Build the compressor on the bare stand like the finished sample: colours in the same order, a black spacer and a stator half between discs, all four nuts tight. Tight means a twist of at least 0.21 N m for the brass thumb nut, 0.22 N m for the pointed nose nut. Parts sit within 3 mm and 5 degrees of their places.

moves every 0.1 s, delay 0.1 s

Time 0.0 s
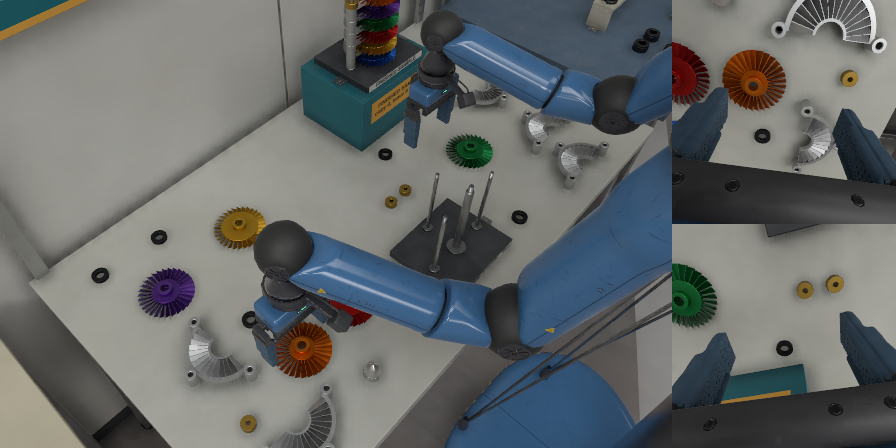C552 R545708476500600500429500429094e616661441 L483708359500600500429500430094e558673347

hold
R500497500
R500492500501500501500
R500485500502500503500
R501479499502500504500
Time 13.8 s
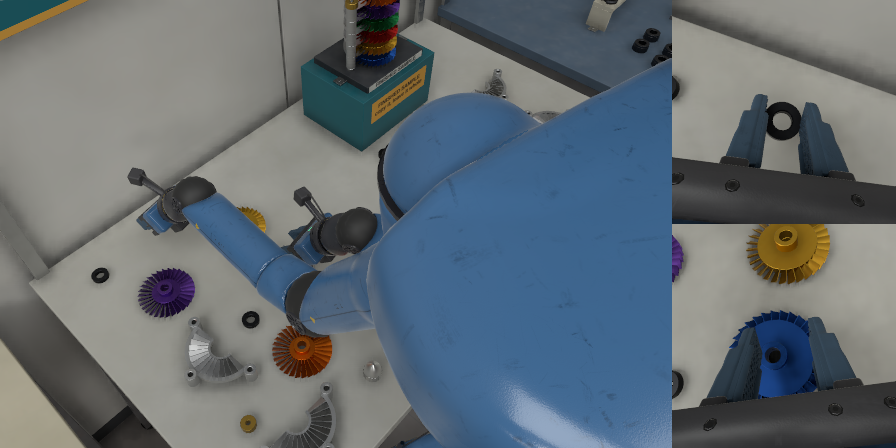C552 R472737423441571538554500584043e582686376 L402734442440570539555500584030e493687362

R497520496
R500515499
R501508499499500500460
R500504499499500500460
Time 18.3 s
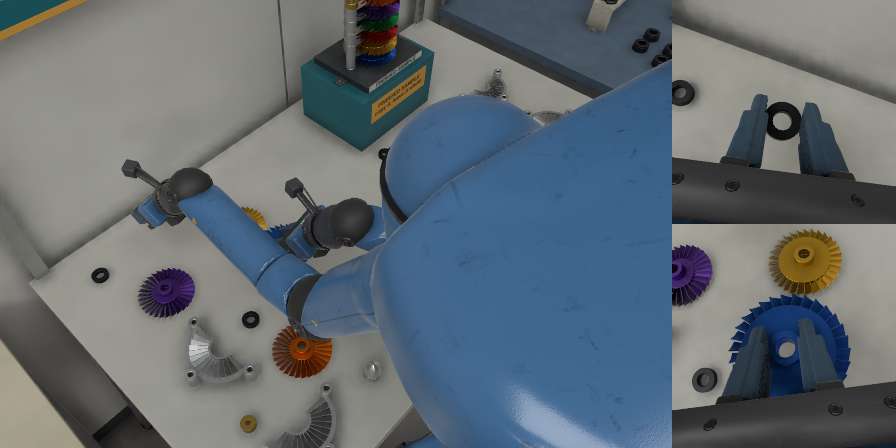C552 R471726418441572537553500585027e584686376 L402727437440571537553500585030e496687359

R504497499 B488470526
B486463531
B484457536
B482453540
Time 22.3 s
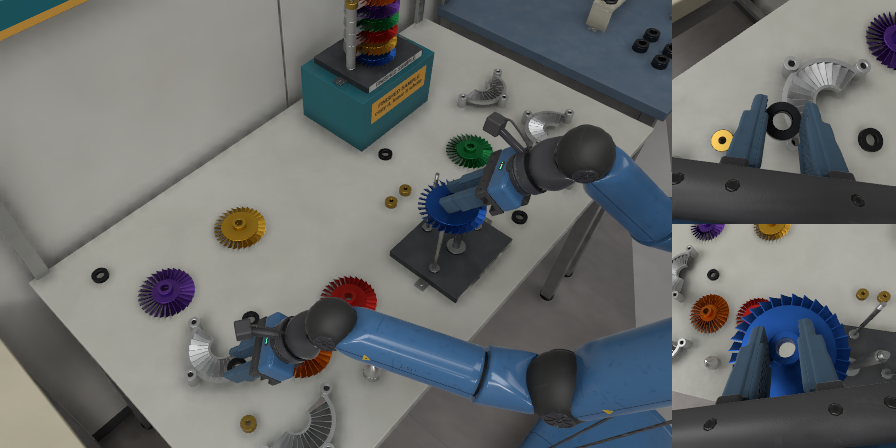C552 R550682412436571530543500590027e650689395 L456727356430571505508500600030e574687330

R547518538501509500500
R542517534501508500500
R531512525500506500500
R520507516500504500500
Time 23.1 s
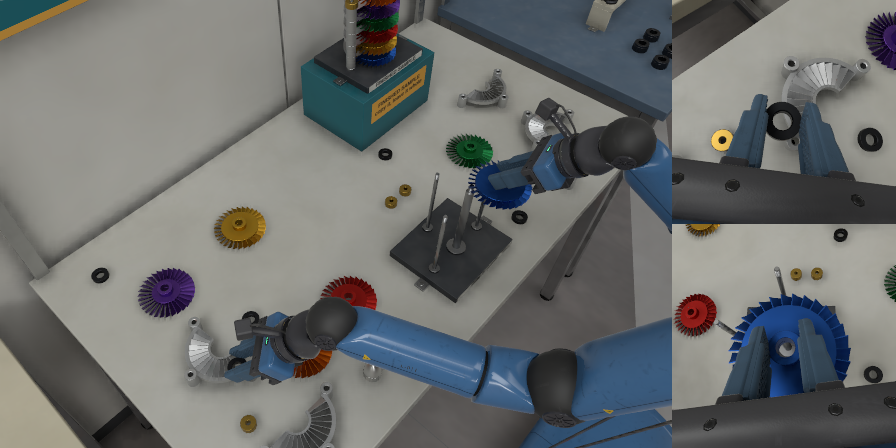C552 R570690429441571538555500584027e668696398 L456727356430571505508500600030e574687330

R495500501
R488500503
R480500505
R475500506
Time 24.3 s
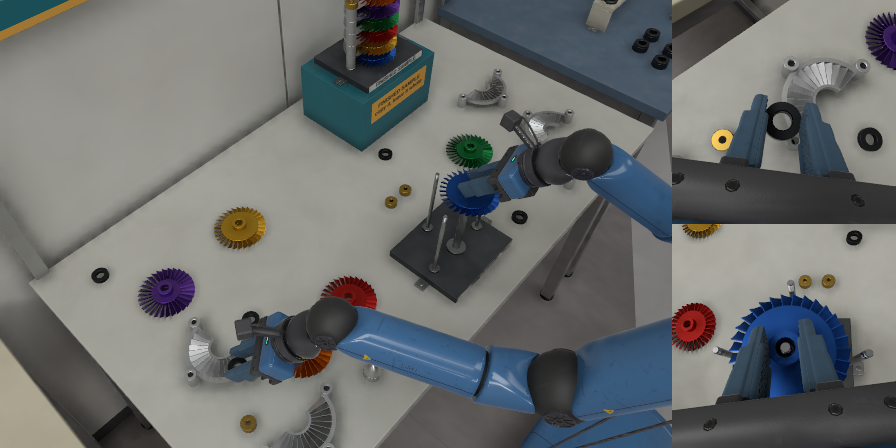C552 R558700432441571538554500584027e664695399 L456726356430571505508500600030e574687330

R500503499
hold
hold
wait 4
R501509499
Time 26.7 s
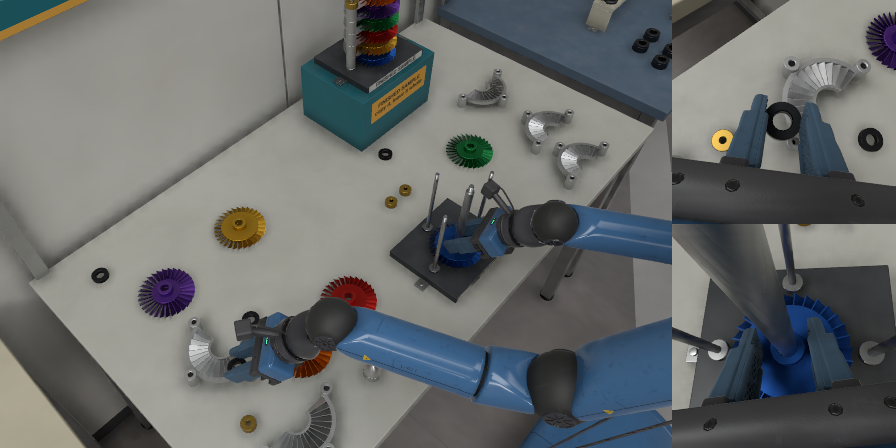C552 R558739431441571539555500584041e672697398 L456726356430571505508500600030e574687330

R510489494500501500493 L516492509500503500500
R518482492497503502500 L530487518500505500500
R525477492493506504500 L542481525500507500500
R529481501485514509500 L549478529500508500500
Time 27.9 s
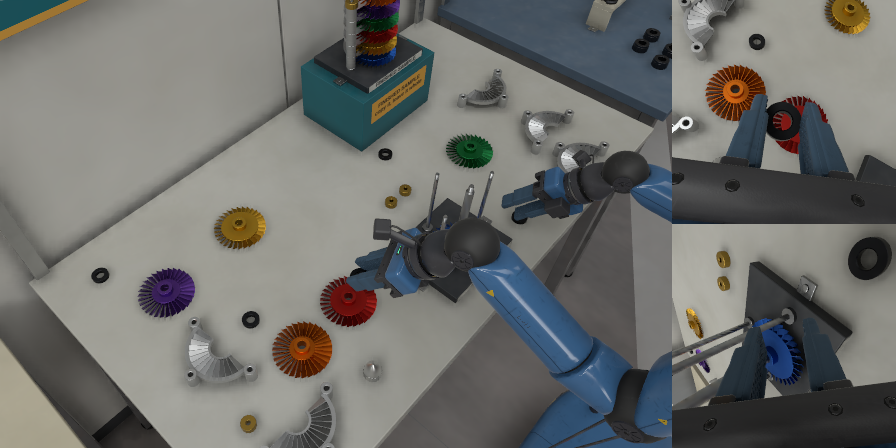C552 R590730446433571522564570468034e697699392 L513702390435570528540500592030e606698327

R529502526459534511500 L553477532500509499500
R529502526458535509500 L553478532500509499500
R529502527458535508500 L552479534500510500500
R529502526458534506500 L548485538500510500500
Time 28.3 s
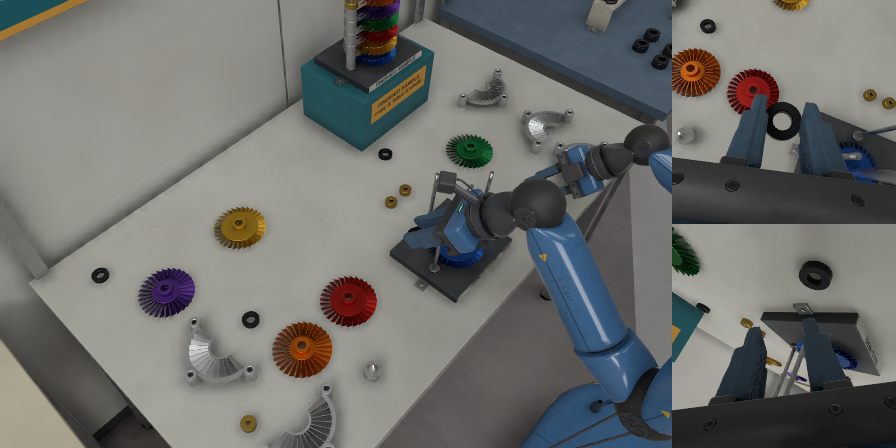C552 R604730458431571512519533408034e695699391 L537692404440571537553501585030e609698330

R529501526457534505500 L543492543500509499500
R529502526457534503500 L535501547501509499500
R529502527457534501500 L526509547501509500500
R529501527457534499500 L518510536500507500500
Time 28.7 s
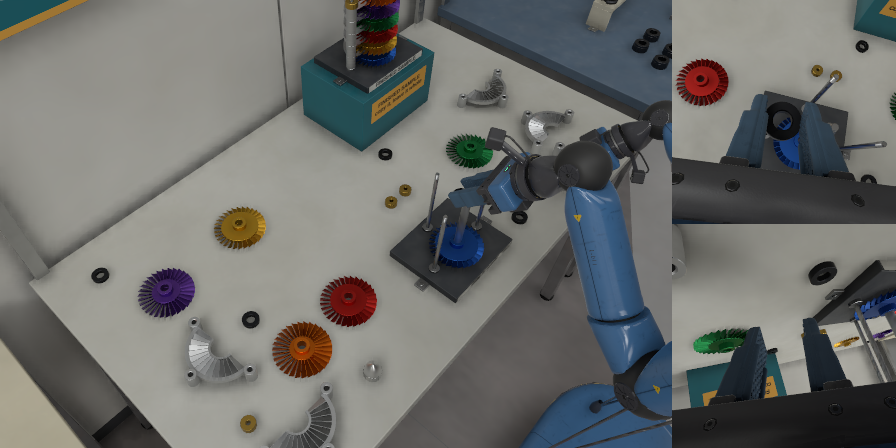C552 R617731469429570501467469411034e691699398 L555690423446571545564500577030e610696338

R530501526457534498500 L511506523500504500500
R530502525457535497500 L505503511
R530501526457535495500
R530501526457534493500 L500499500
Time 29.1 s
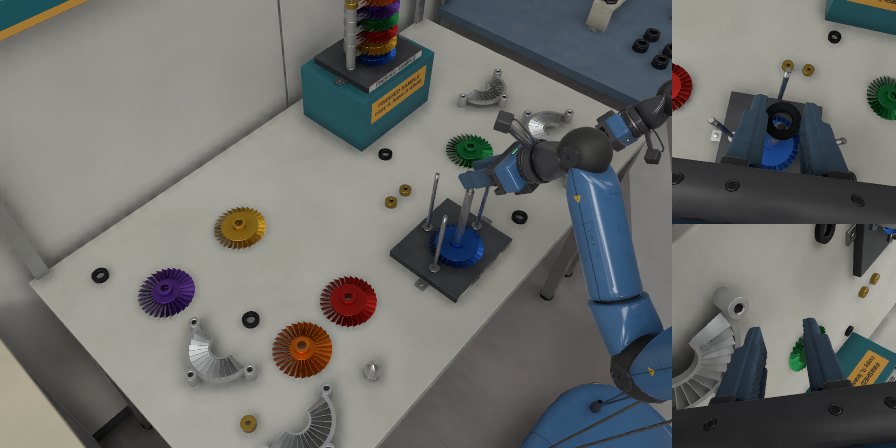C552 R630732481429570492433430476034e689698411 L559692432448571548568500573030e610696341

R530501526457534492500
R529502526458534490500
R529502526459534489500
R528501524461533488500
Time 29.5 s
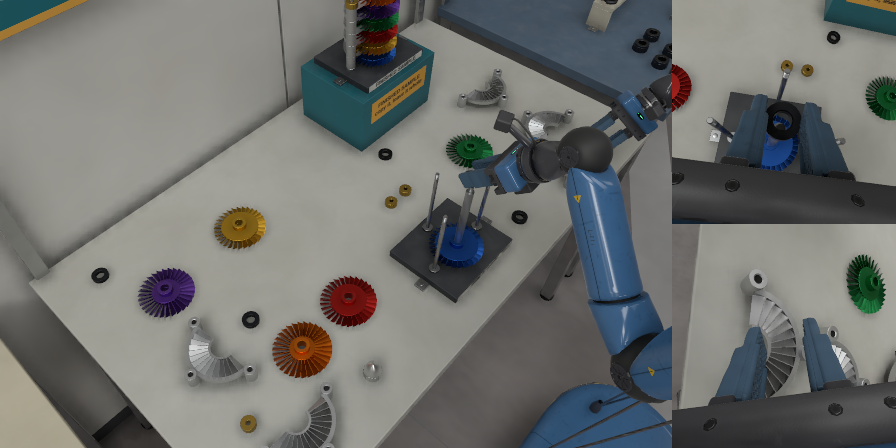C552 R643733493431570481434450556034e690694426 L559692432448571548568500573030e610696341

R526500522465529488500
R520500516474522490500
R512500510484514493500
R505500505492507496500
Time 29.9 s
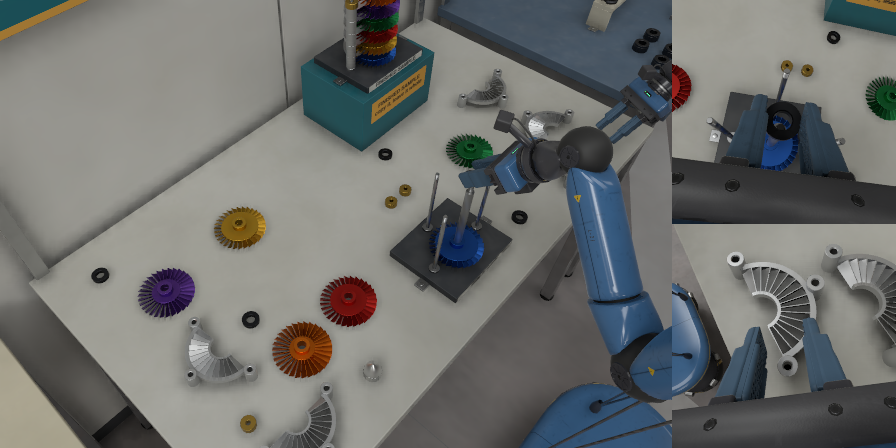C552 R654733502434570474460496591034e692689438 L559692432448571548568500573030e610696341

hold
hold
R501507499501499500500 L501504499500501500500
R501515498 L502508499
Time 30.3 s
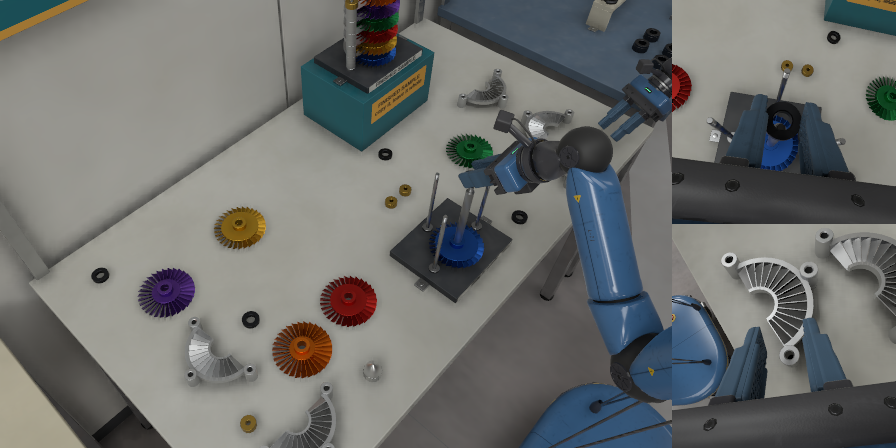C552 R654733503434571474463500593034e692689438 L559692432448571548568500573030e610696340

R501522498501499500500 L502512499
R501525499 L502514500
R500520499 L501516499
R500512500500500500466 L500515499
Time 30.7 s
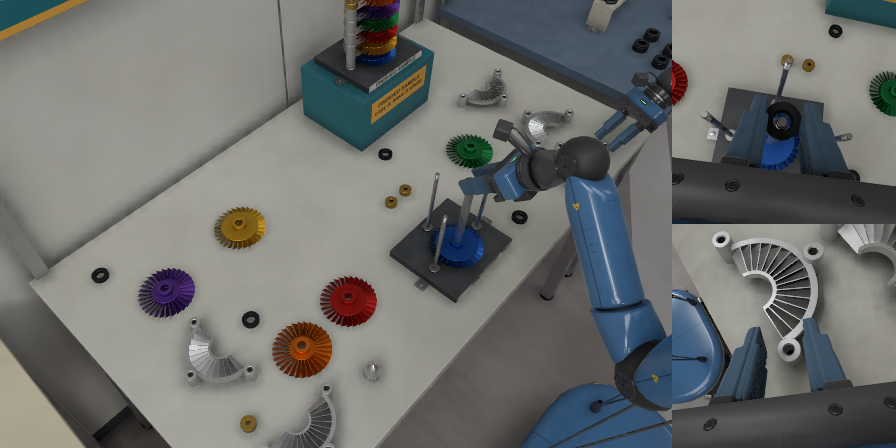C552 R655743502435571473462500592034e692688439 L559698432448571548569500573030e612697337

R500505500 L500511500
R500501500 L500507500
hold
L500501499
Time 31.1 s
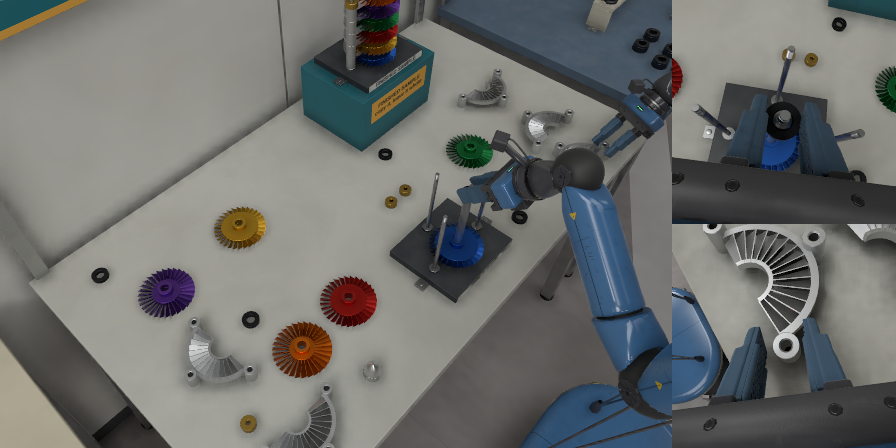C552 R655746502435571473462500592023e692688439 L559703432448571548569500573030e612697335

R500500500 L500500499500500499500
hold
hold
hold
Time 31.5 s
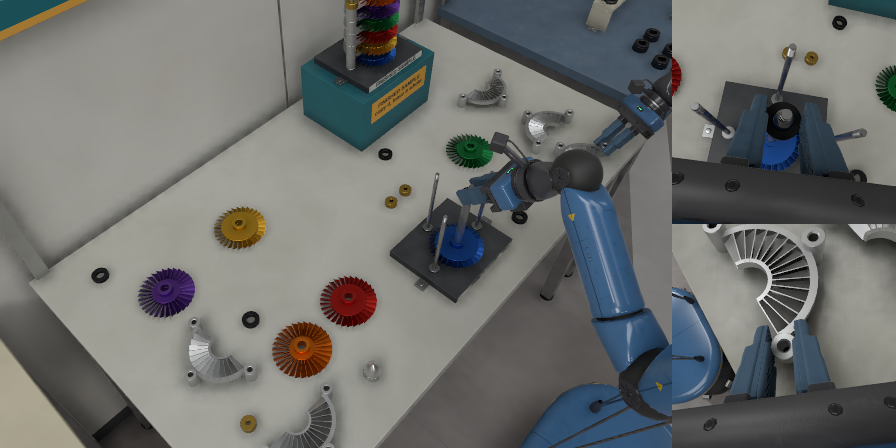C552 R655746502435571473462500592020e692688439 L559703431449571548569500573030e612697335

hold
hold
R500501500
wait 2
R501488500 L500508500
R501475500 L500518500
R500468500 L500530500
R500470500 L500539499
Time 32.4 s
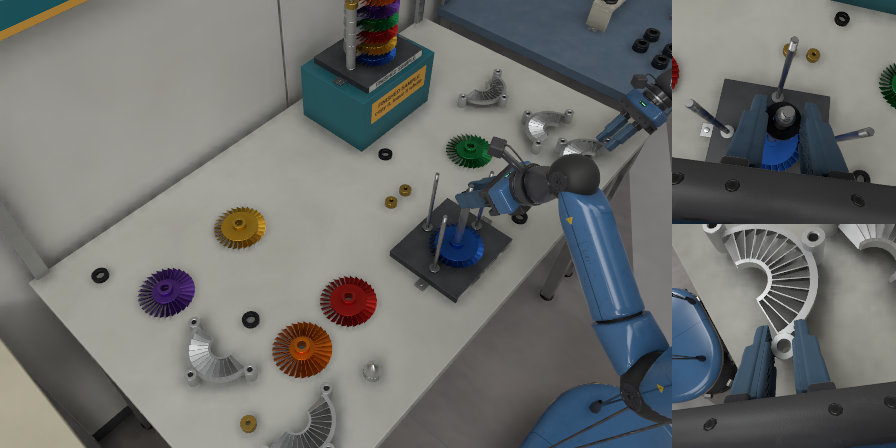C552 R655739502435571474462500592020e692689438 L559709432449571548568500573030e613698332

R500482500 L500544499
R499494500 L500545500
L500539500
L501531499
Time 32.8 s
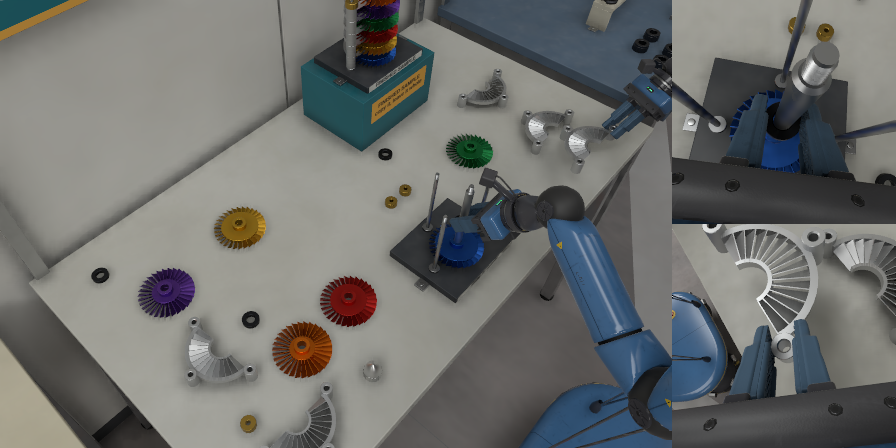C552 R655732502435571473462500592020e692689438 L559729432449571548568500573030e614698328

L500521499
L500511499500500500519
hold
hold
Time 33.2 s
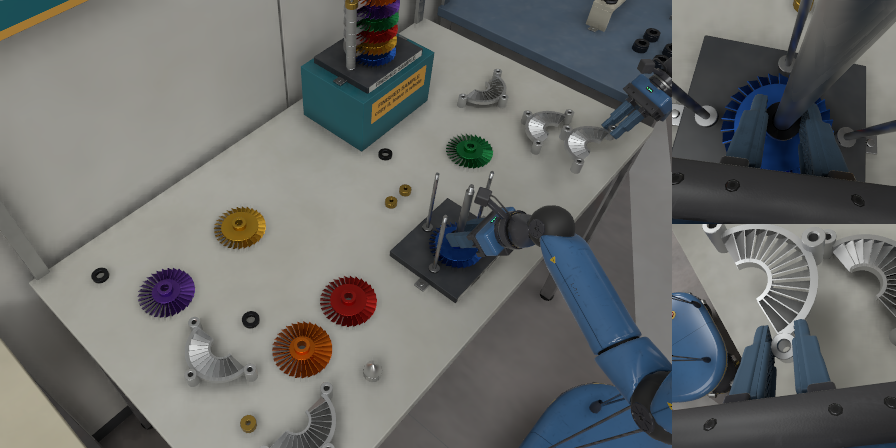C552 R655732502435571473462500592020e692689438 L559736432449571548568500573030e615699327

L500500500
hold
hold
hold
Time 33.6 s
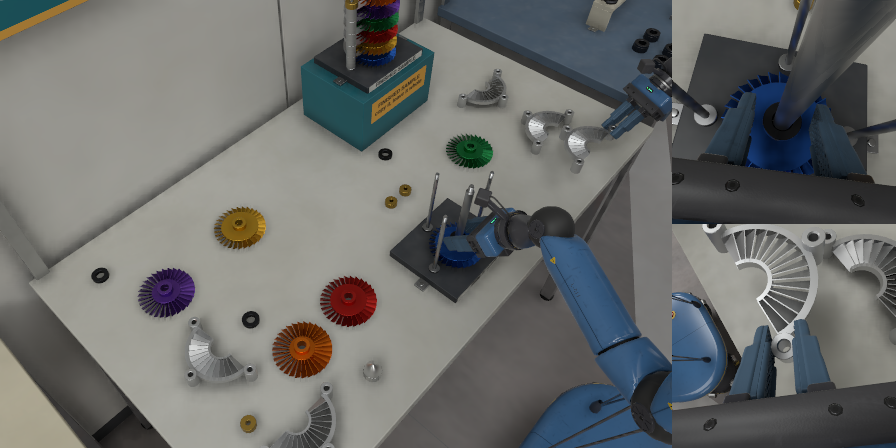C552 R655732502435571473462500592020e692689438 L559737432449571548568500573049e615699327

hold
R492494499 L504494496
R482488497 L508488491
R467480495 L510481484500499500500
R455473494 L508477476500498500500
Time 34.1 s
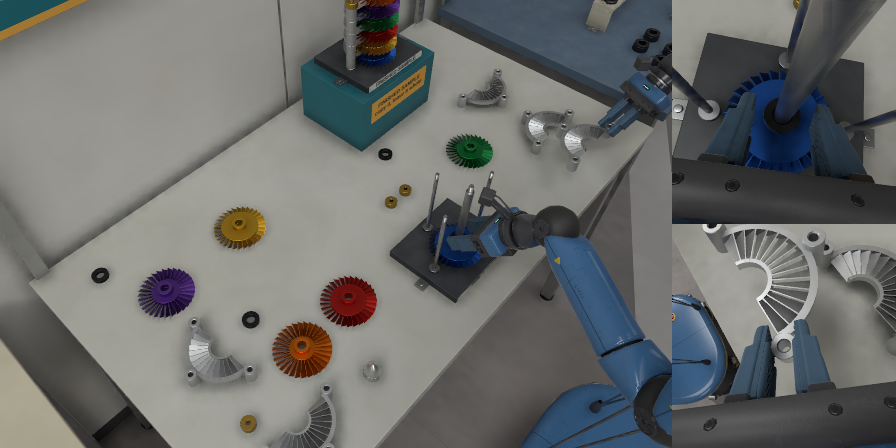C552 R649729501435571473462500592020e689689437 L562733429449571548568500573049e616699323

R447468494500499501500 L496481466500495500500
R443466493 L481488459500492500500
R442466493 L467494454500490500500
R442466494 L458498451500489500500
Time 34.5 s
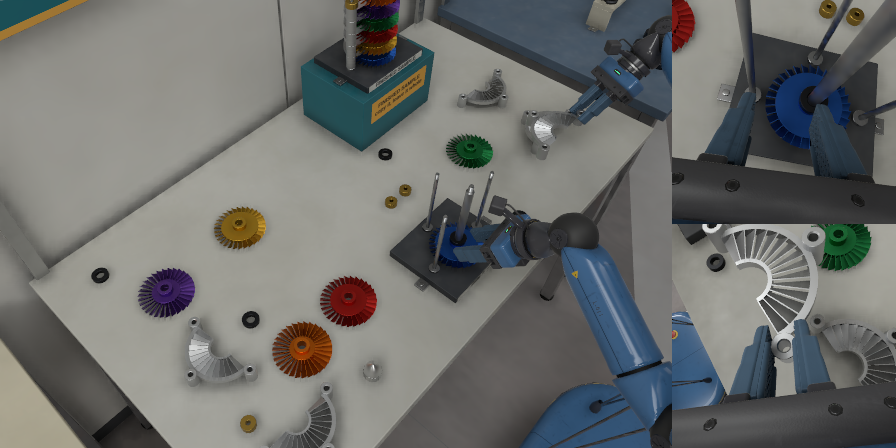C552 R625715498435571473461500592020e680688439 L557725413445571544562500579049e620699313

R443466494 L454500453500488500500
R443465493499499501500 L451501459500488501500
R443465493 L447500473500488501500
R444467492 L442500488500488500500
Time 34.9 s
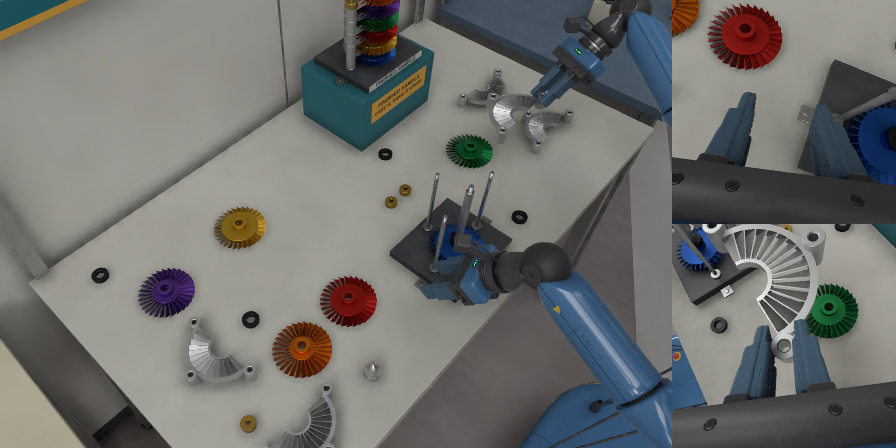C552 R599700495435571472460500592020e667681444 L536726394438571533547499588049e621699314

R450472486 L438500501499487500500
R457479477 L435500509499487501500
R470489462 L438499511500488501500
R482498447500499501500 L445499510500490500500
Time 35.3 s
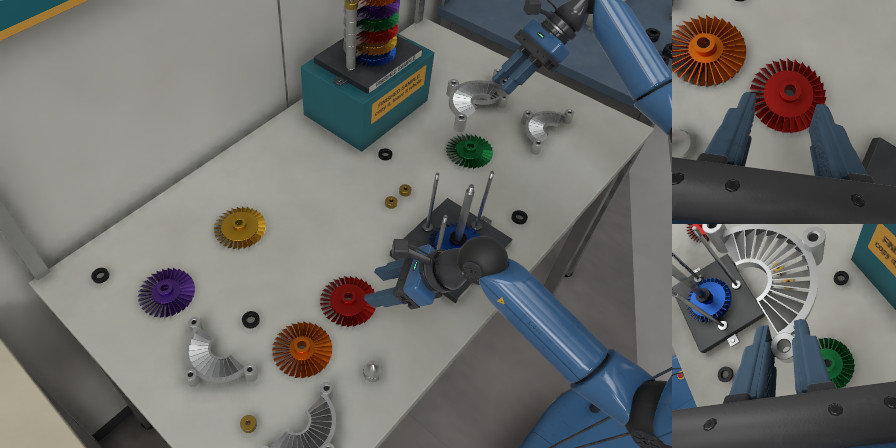C552 R578689487435571472460500592020e658679441 L509726395433571521529500596049e604697330

R489503438 L460498507500493500500
R492506435 L475497504500495501500
R494507437 L488498503
R494506443
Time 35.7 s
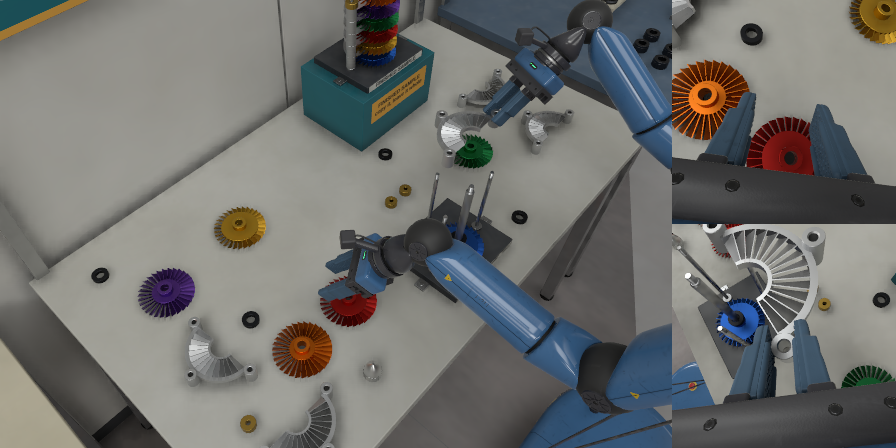C552 R573691459435571472460500591020e661689425 L493726397431571514520500598049e594693337

R495504458499499501500
R497503474
R499501488
hold
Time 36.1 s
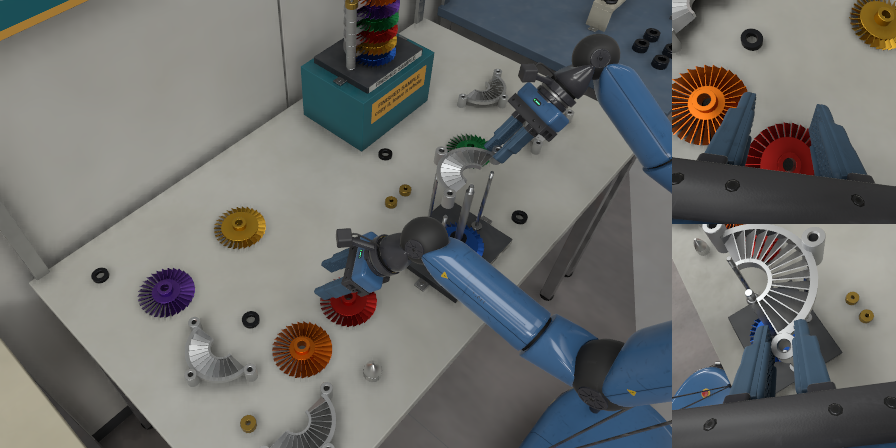C552 R571693443435570471459500591020e663692417 L493726397431571514520500598049e594693337

L500500500
hold
R500500500
R500505499501500500500
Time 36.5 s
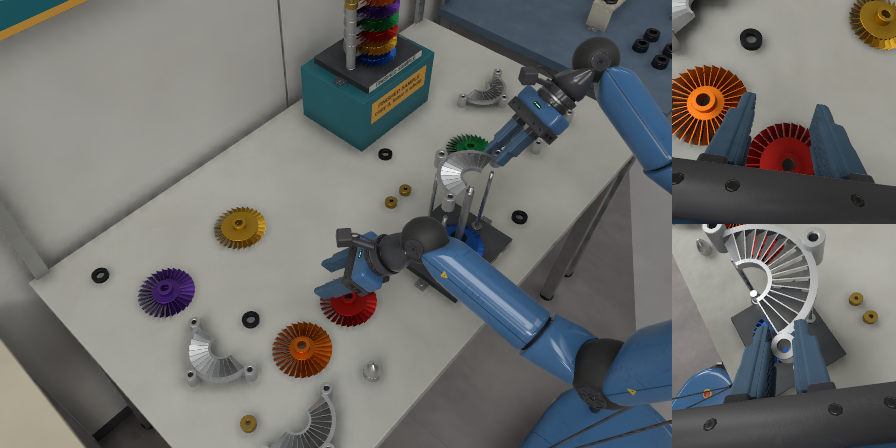C552 R571693443435570471459500591020e663692417 L493726397431571514520500598049e594693337

R500510499501500499500
R500512500
R500513500500501499500
R501512500
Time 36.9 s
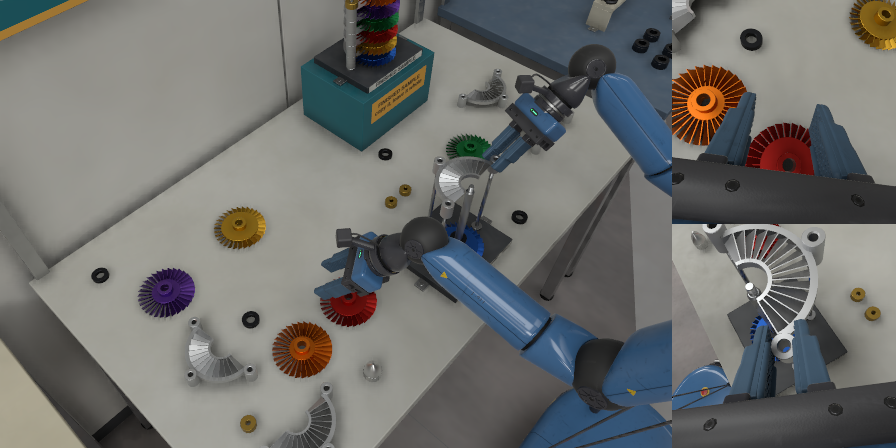C552 R571699443436572472459500591020e665693416 L493726397431571514520500598049e594693337

R501510500
R500509500
R500505500
hold
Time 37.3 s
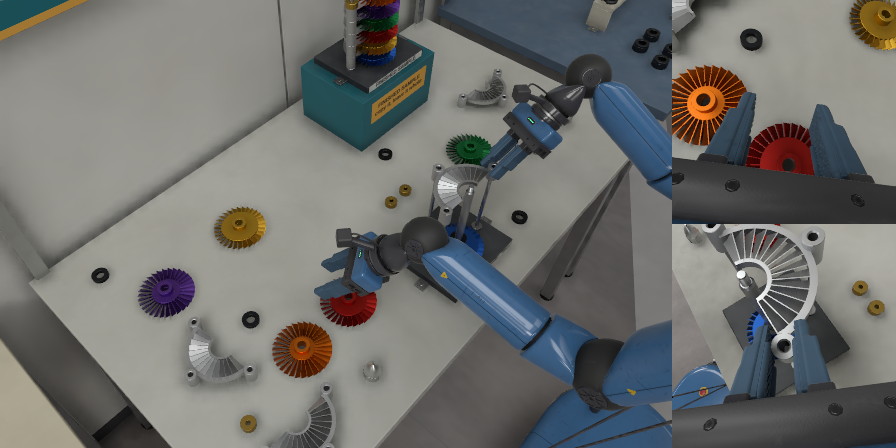C552 R571703443436572472460500591020e666693415 L493726397431571514520500598049e594693337

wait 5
R500498500
hold
hold
hold
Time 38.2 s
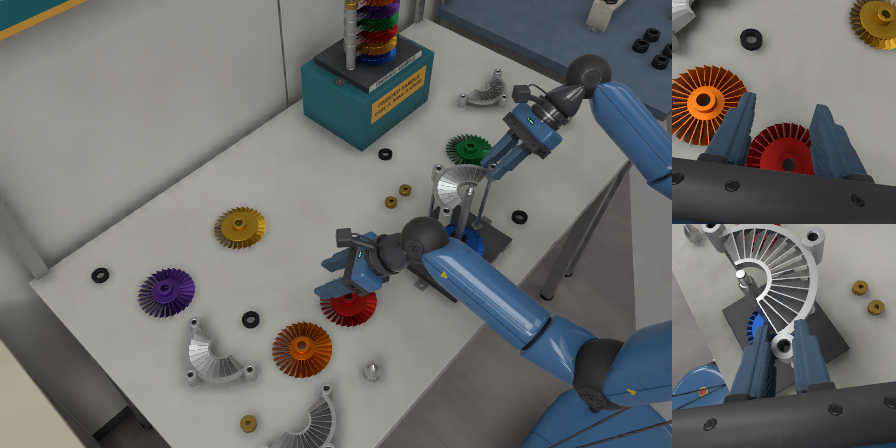C552 R571702443436572472460500591020e666693415 L493726397431571514520500598049e594693337

R500509499
R500521499
R500535500
R501544500
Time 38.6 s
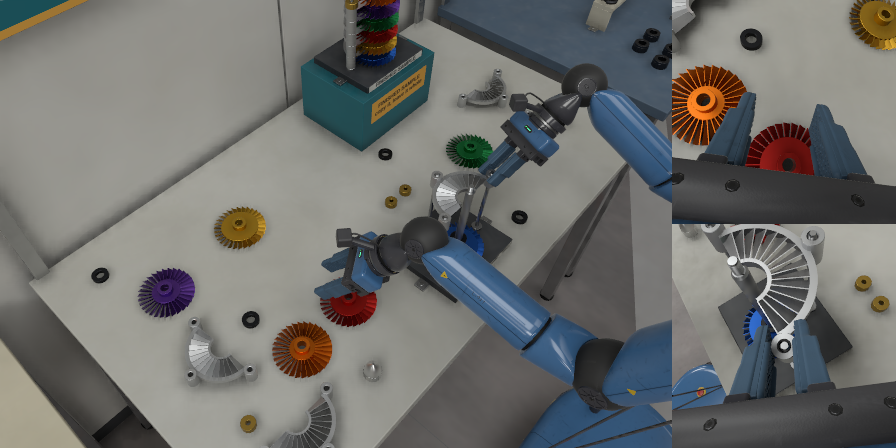C552 R571711443436572472459500591020e668694413 L493726397431571514520500598049e594693337

R501548500
R501548500
R500543500
R501537500
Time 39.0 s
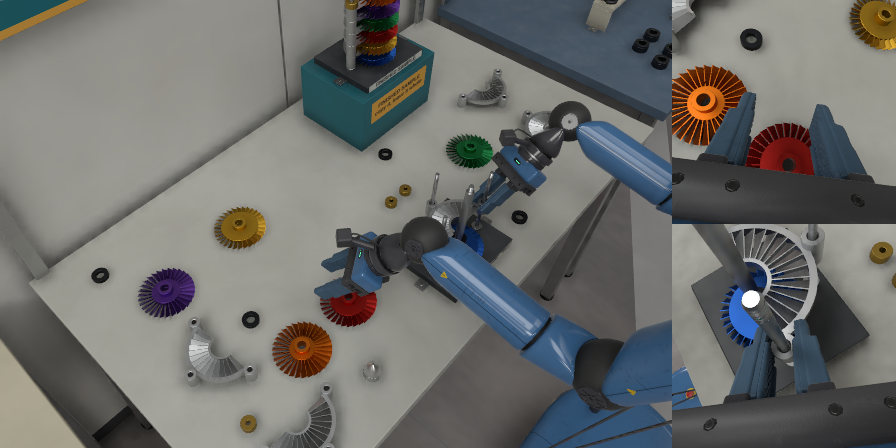C552 R571733443436572472460500591020e671696411 L493726397431571514520500598049e594693337

R501524500
R500512500501500500514
R500504499501499500513
R501501499500500500500
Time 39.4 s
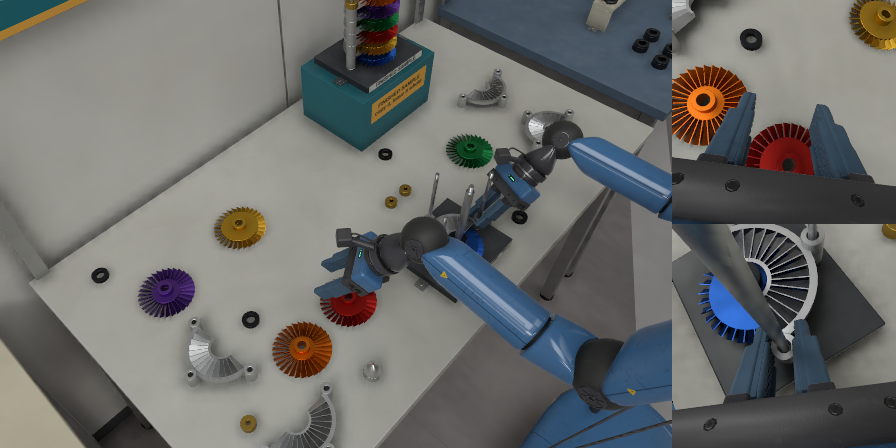C552 R571740443436572472459499591022e672696411 L493726397431571514520500598049e594693337

hold
R500498501500500500500
R504494502
R509489504
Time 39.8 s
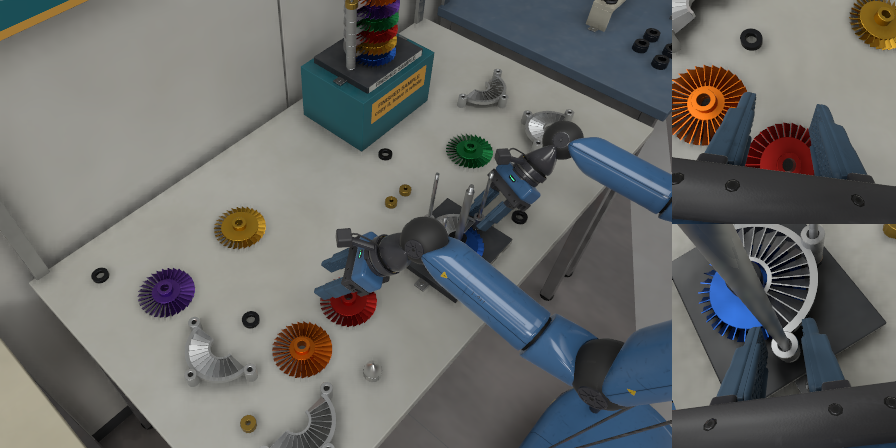C552 R572739443436572472459500591033e672696411 L493726397431571514520500598049e594693337

R516480508
R520470513500501500500
R519462520500503500500
R515456525500504500500
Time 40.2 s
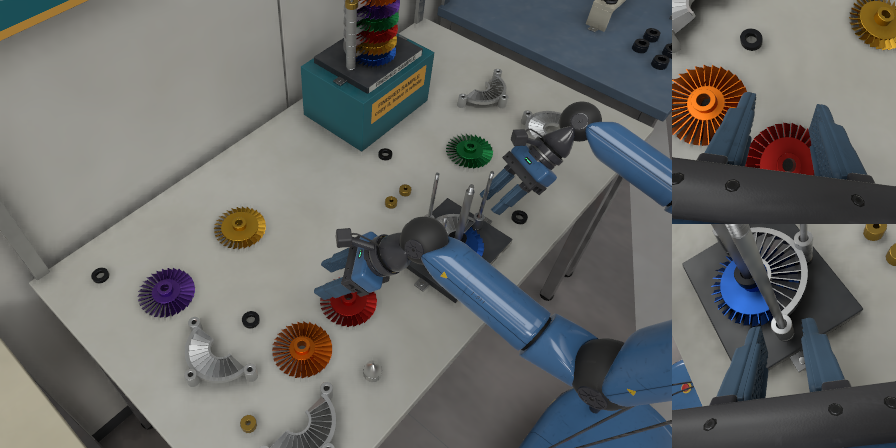C552 R579726449435572474462499592033e675696411 L493726397431571514520500598049e594693337

R509454527500505500500
R505457527499505500500
R502467521499504500500
R501478513500503500500
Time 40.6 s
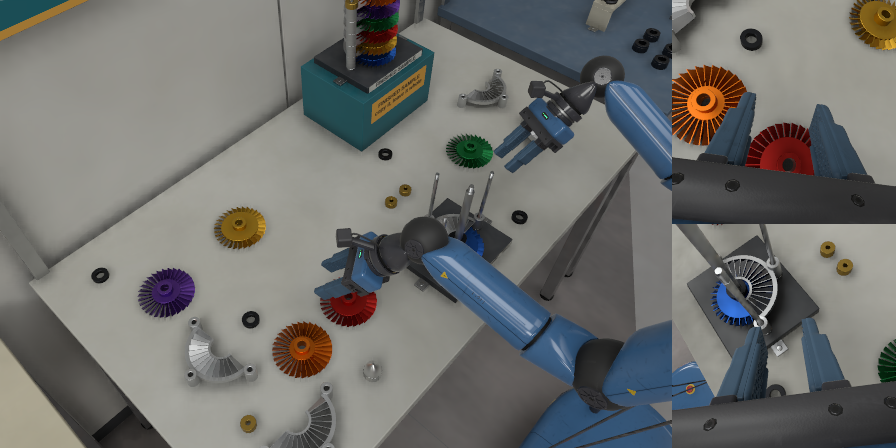C552 R582708460434571478468500595033e672694418 L493726397431571514520500598049e594693337

R501489506
hold
hold
hold
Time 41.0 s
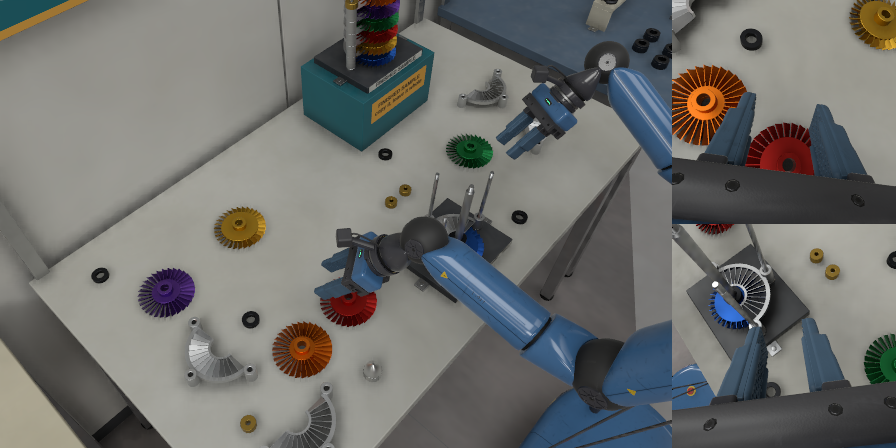C552 R582706462433572479469500595033e671694419 L493726397431571514520500598049e594693337

hold
hold
R500501500
hold
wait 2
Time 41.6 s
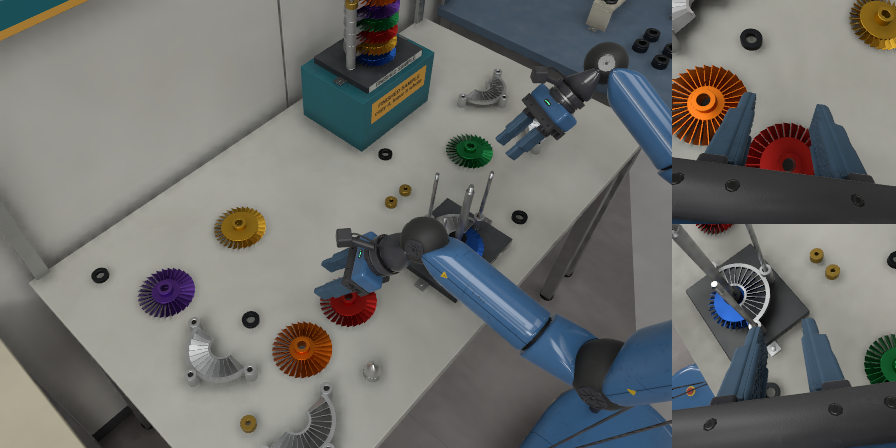C552 R582706462433572479469500595033e671694419 L493726397431571514520500598049e594693337

B501501499
B504505497
B509512495
R498500499 B513518493
R496500499500500499500 B518523490
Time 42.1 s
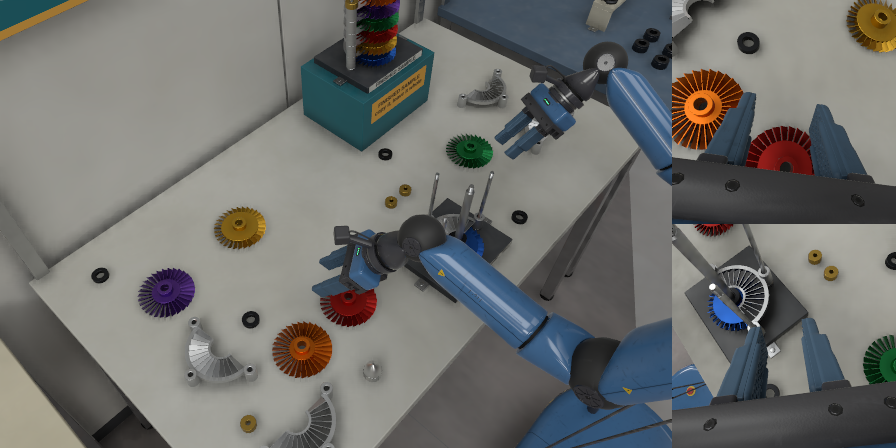C552 R580706462433571480471500596033e666694418 L490725399430570515521500598049e588693338

B522528487
B525533485
B528537483
B531540482
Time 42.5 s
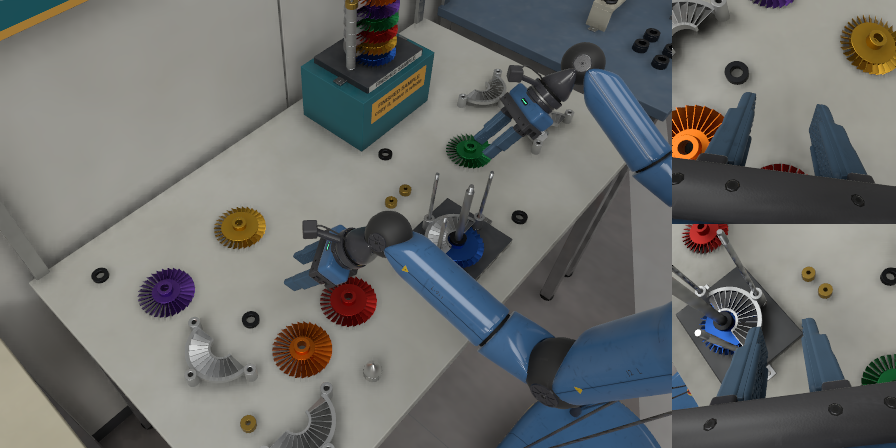C552 R568706463433572482475500597033e651694415 L475726403431571518525500597049e570693338

B533542481
B534544480
B535546479
B536546479
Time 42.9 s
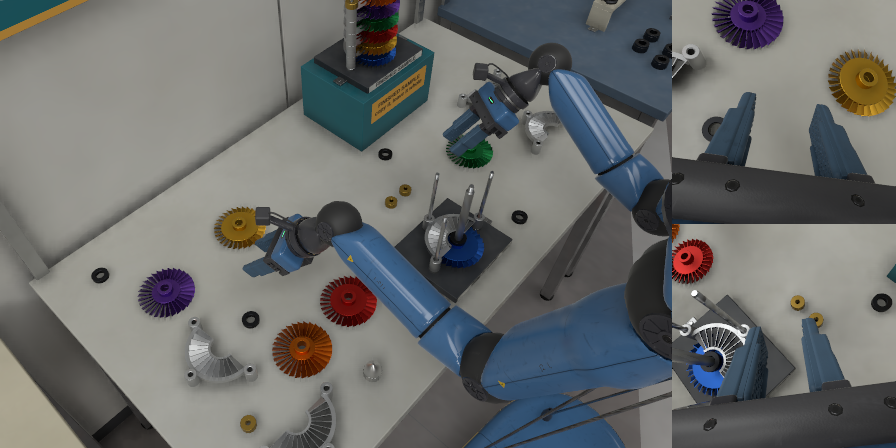C552 R551706465432572487481500598033e631694412 L455726412433571522531500595049e545693341

B536546479
B535545479
B533542480
B531539482
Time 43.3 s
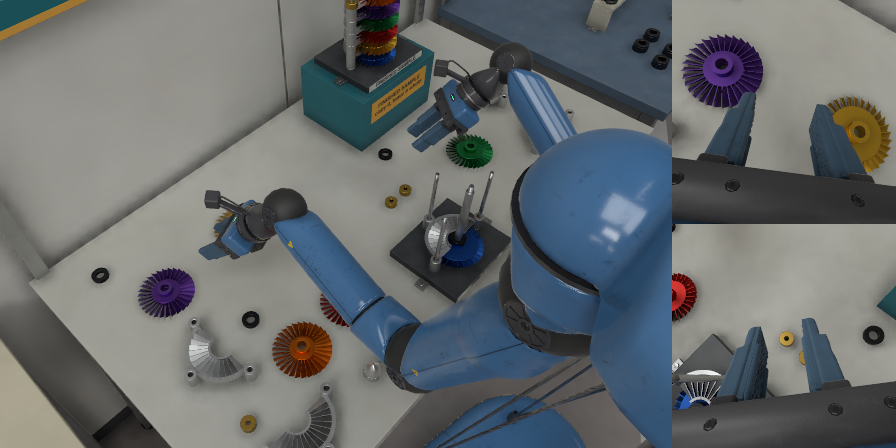C552 R534706469431572491487500599033e611694411 L434726422434571526537500593049e520693345

B528537484
B525533485
B521527487
B517522490
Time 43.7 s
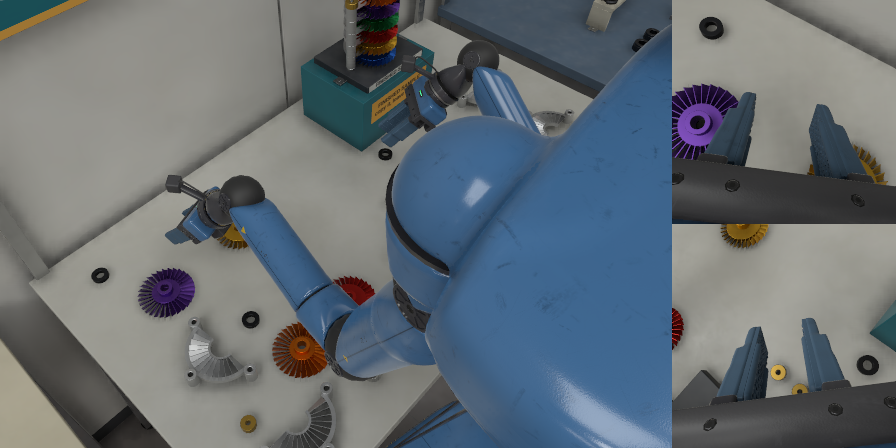C552 R520706473431572495492500600033e596694411 L418726430436571530542500591049e502693349

B513517493
B509512495
hold
hold
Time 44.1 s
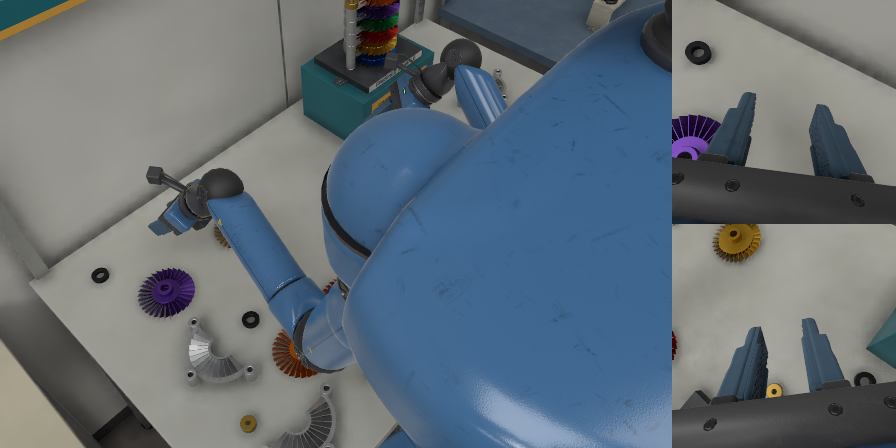C552 R515706474431572496494500600033e590694411 L412726434436571531543500590049e495693351

hold
hold
hold
hold
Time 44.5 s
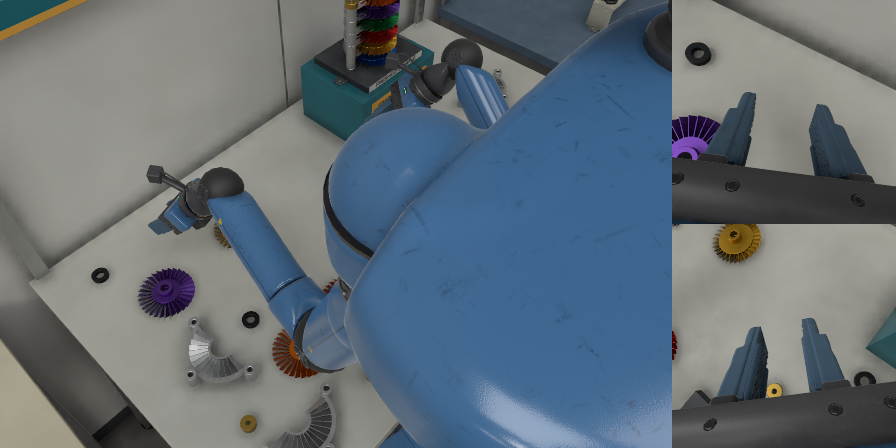C552 R516706474430572496494500600033e590694411 L413725434436570531543500590049e496693351

hold
hold
hold
R497499498506495500510 L495501497500500500505
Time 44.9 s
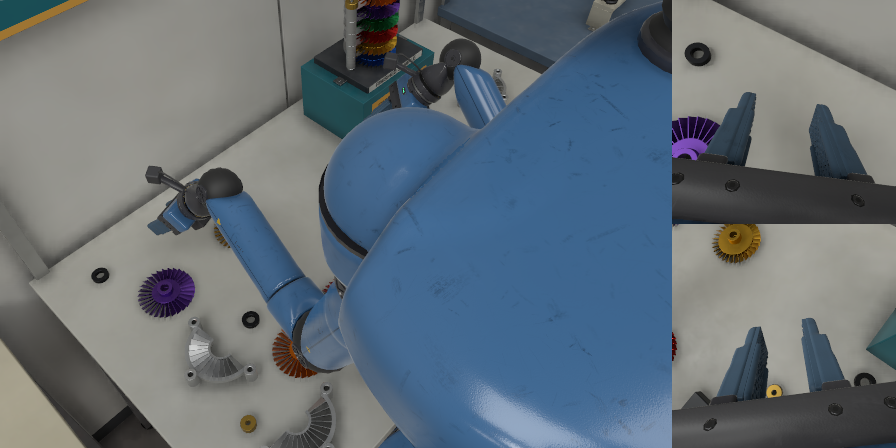C552 R515706474431572496494500600033e590694411 L412726434436571531543500590049e496693351

R492500497514488501500 L486503494
R485500495524479501500 L474507489500499500500
R479500492532471500500 L464510484
R476500490538466500500 L457511480500499500497
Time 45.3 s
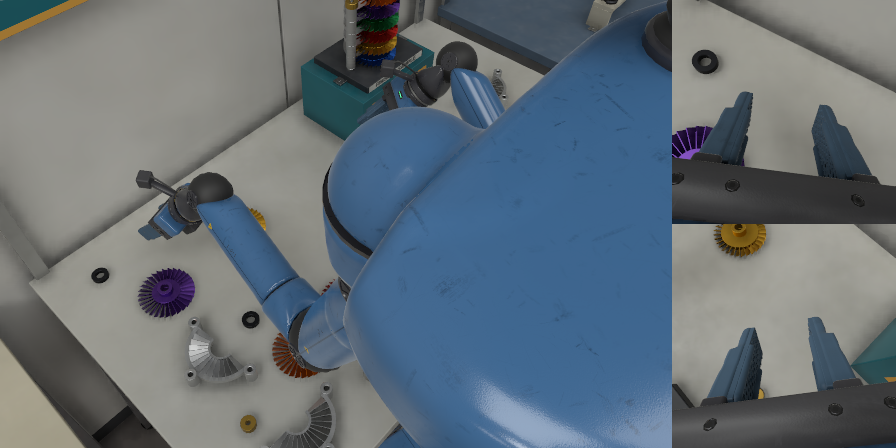C552 R510706472430572499470472591043e589694409 L404728431436571530543500590054e491692351

R476499490541464500500 L454512478500498500500
R476499491541463498500 L456510480
R475499491542463497500 L462509483500499500500
R475500490542463496500 L473507487500499500500
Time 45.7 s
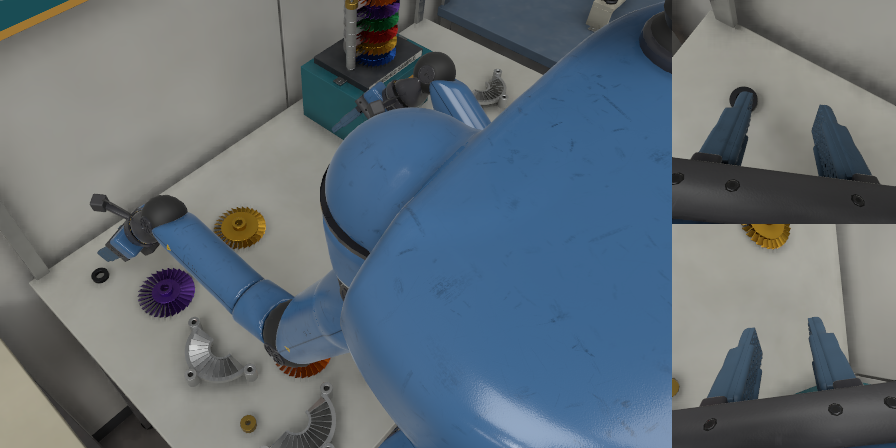C552 R499706468431572505432433531043e585694407 L384733421436571529541500591051e481688352

R476500490541463495500 L483504492
R476499491541462495500 L492501496
R476500491541462494500
R477502490542463492500
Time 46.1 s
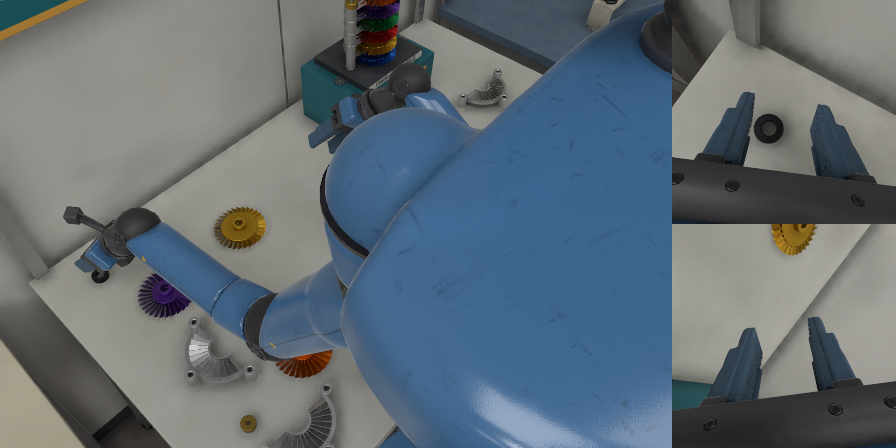C552 R488706464431572511435446447043e581693405 L378735418435571529540500592051e478687353

R477505491541464491500
R478509492541463491500
R480513492541463490500
R481516492540463488500
